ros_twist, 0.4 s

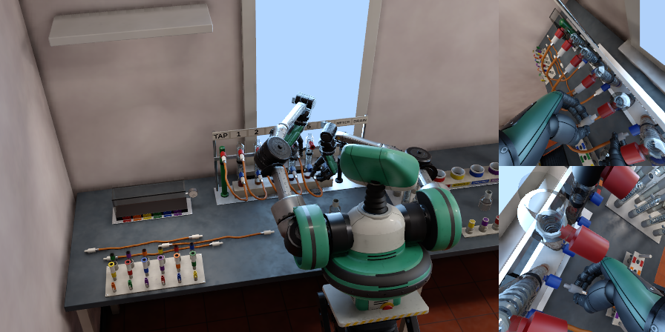R 583 26 123, 10 59 -80, -13 -79 -60, 9, tips 14 32 125, 23 56 126, 6 56 125, -11 43 56, -22 42 51. L 584 105 238, -17 -36 -92, 12 -93 34, 9, tips 15 -35 124, 24 -60 125, 7 -59 125, -10 -43 56, -22 -42 51. Base. Camera -1059 557 1520, 78 -12 -62, -17 -98 -2

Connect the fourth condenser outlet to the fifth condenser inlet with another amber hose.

right_twist: {linear: {x: 0.026, y: -0.001, z: 0.000}, angular: {x: 0.02, y: -0.02, z: 0.00}}
right_gripper: {position: 0.000}
right_thumb: {thumb_x: 0.000, thumb_y: 0.000, thumb_z: 0.000}
right_index: {index_x: 0.000, index_y: 0.000, index_z: 0.000}
right_middle: {middle_x: 0.000, middle_y: 0.000, middle_z: 0.000}
right_ring: {ring_x: 0.000, ring_y: 0.000, ring_z: 0.000}
right_little: {little_x: 0.000, little_y: 0.000, little_z: 0.000}
left_twist: {linear: {x: 0.026, y: -0.001, z: 0.000}, angular: {x: -0.01, y: -0.02, z: -0.06}}
left_gripper: {position: 0.000}
left_thumb: {thumb_x: -0.003, thumb_y: 0.015, thumb_z: 0.007}
left_index: {index_x: 0.000, index_y: -0.006, index_z: 0.002}
left_middle: {middle_x: 0.000, middle_y: -0.006, middle_z: 0.001}
left_ring: {ring_x: 0.000, ring_y: 0.000, ring_z: 0.000}
left_little: {little_x: 0.000, little_y: 0.000, little_z: 0.000}
cmd_vel: {linear: {x: 0.000, y: 0.000}, angular: {z: 0.000}}
